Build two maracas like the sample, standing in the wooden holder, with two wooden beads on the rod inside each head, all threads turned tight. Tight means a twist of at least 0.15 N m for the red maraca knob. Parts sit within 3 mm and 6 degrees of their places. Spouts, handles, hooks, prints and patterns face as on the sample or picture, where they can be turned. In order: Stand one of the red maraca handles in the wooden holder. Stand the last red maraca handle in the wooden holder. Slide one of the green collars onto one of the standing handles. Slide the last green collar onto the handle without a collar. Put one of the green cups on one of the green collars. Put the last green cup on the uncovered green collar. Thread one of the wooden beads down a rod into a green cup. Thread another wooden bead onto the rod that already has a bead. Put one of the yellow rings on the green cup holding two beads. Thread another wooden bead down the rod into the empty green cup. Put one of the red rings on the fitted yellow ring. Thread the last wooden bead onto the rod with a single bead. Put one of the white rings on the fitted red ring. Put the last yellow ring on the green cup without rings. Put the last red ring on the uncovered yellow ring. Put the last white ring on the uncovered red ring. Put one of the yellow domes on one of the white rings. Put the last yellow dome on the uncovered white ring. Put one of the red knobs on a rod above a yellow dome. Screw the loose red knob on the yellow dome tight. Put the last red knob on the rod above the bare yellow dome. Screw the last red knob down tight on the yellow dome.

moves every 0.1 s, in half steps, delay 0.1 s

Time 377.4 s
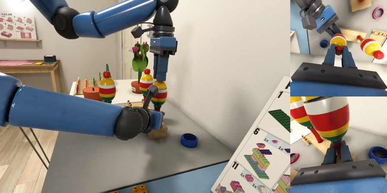C520 R512562383541531586590501457018e420510308 L510529379499600500482500598023e434488395

L500498500500618500500
L500498500498616499500
L500498500498616499500
L500498500500618500500
L501498498500618500500
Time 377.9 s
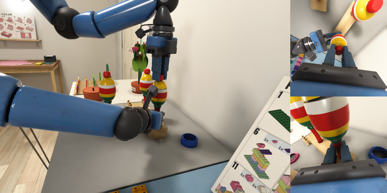C520 R512562383541531586590501457018e420510308 L510529380499600500580500560023e434488395

L501498498500616500500
L500498500498618499500
L500498500498618499500
L498498499499618497500
L498498499499618497500
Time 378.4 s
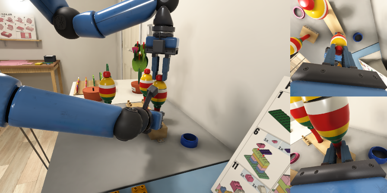C520 R512562383541531586590500457018e420510308 L510529380499600500593501463023e434488395

L500498500500618500500
L501498498500608500510
L500498500500566500509
L500498500500524500500
hold
